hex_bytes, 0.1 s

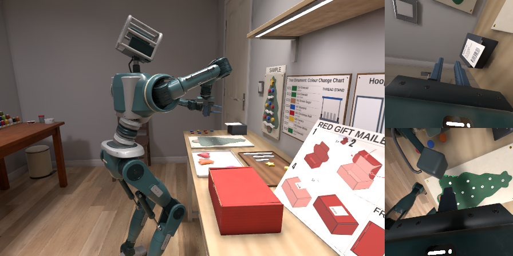R 85 227 1421, 1 98 17, 100 0 -6, 0. L 200 217 1576, 97 19 14, -18 98 -4, 28. Base. Camera 398, 0 22 98, 100 1 0

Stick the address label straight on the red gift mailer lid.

800800800800800800FFF83990F8607FC820803AD2800800800
